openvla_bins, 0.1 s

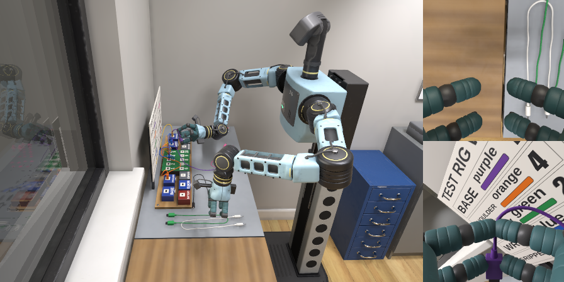R -152 -30 1354, -85 7 -52, -45 40 80, 0, tips 19 -3 109, 19 7 109, -19 13 107, -19 -12 108. L 13 245 1045, -16 87 47, -6 -48 88, 20, tips 19 18 109, 19 -18 109, -19 -18 109, -19 18 109. Base. Camera 854, 4 -88 -48

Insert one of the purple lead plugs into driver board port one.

123 133 131 146 138 139 0 128 128 128 128 128 128 128 128 128 128 128 128 128 128 128 128 128 128 46 128 128 128 128 128 128 128 128 128 128 128 128 128 128 128
